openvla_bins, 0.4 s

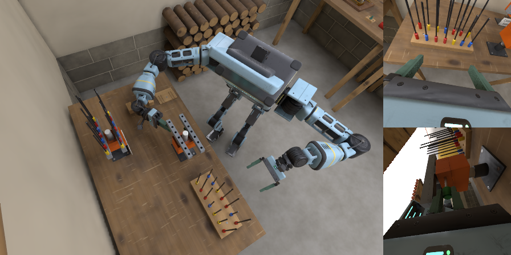R -115 4 1097, 82 53 -23, -6 47 88, 21. L 306 242 1008, -79 53 31, -39 -82 41, 110. Base. Camera 1876, 7 -46 -88

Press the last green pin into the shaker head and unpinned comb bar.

140 147 118 128 128 128 1 128 128 128 128 128 128 255 128 128 128
